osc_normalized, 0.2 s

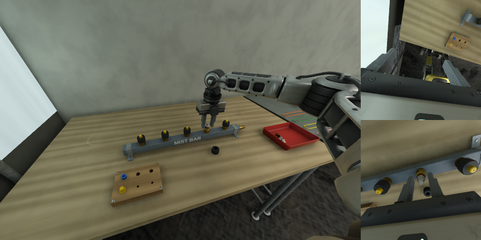R 499 -303 82, 0 0 -100, -12 -99 0, 32. L 380 299 373, 0 0 -100, 0 -100 0, 110. Base. Head -20 34. Camera 123 -30 416, 77 -28 -57, -34 -94 0

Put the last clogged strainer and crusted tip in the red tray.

[-0.001, 0.002, -0.013, 0.000, 0.000, 0.000, 0.42, 0.000, 0.000, 0.000, 0.000, 0.000, 0.000, -1.00, 0.000, 0.000, 0.000, 0.000, 0.000]
